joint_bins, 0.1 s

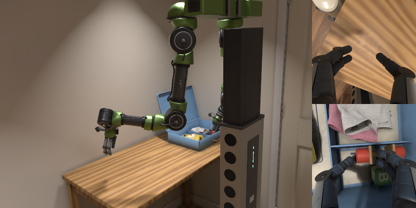R joints 58 1 74 33 -94 18, 368 -494 51, 41 -14 -90, 0 -99 15, 49, tips 0 -32 146, 12 36 147, -12 31 146. L joints 45 1 100 49 -101 82, 435 425 200, 19 -3 -98, 50 -86 12, 52, tips 0 35 145, 12 -34 146, -12 -34 146. Torso joints 818. Base. Camera -732 1243 782, 68 -69 -24, -72 -69 -5

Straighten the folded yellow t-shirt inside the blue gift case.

128 126 135 130 124 133 95 128 128 128 128 128 128 128 128 128 128 128 128 128 128 128 107 128 128 128 128 128 128 128 128 128 128 128 128 128
